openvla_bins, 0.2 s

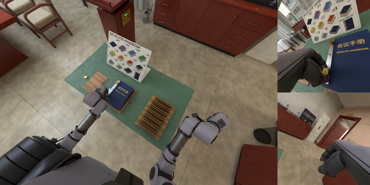R 441 149 571, 37 19 91, 83 -50 -23, 15, tips 15 31 125, 22 61 125, 5 62 125, -12 62 121, -31 63 110. L -264 18 778, 0 38 92, 4 92 -38, 18, tips 15 -28 124, 22 -62 126, 5 -60 125, -11 -40 66, -27 -38 59. Base. Camera 808, 0 -39 -92

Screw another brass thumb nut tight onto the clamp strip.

128 128 128 128 128 128 40 128 128 128 128 128 128 128 128 128 128 128 128 128 128 128 128 128 128 128 139 157 0 132 105 112 127 140 122 128 139 121 128 128 126 128 128 126 128 128 128
